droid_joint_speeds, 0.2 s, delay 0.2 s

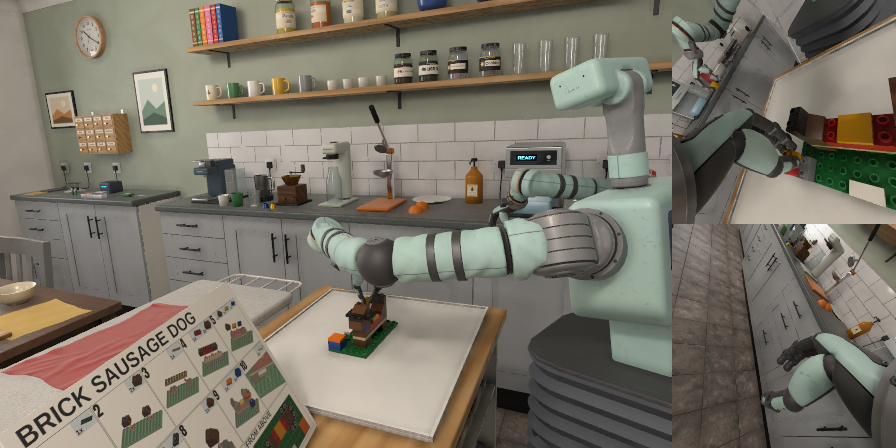R joints 48 77 -30 124 87 -111 113, 488 -323 996, 3 0 -100, 90 -43 2, 40, tips 13 13 104, 20 66 105, 5 66 105. L joints 76 50 -60 61 151 -106 -56, 555 203 928, 1 0 -100, 40 92 0, 7, tips 13 -29 104, 20 -46 105, 5 -51 105. Torso joints 234. Base. Camera -249 1011 1385, 73 -65 -22, -67 -74 -6

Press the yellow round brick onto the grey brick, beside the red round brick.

[0.00, 0.00, 0.00, 0.00, 0.00, 0.00, 0.00, 0.50, 0.000, 0.000, 0.000, 0.000, 0.000, 0.000, 0.000, 0.000, 0.000, 0.00, -0.01, 0.00, -0.01, 0.00, 0.00, 0.00, 1.00, 0.000, 0.000, 0.000, 0.000, 0.000, 0.000, 0.000, 0.000, 0.000, 0.000, 0.000, 0.000, 0.00]
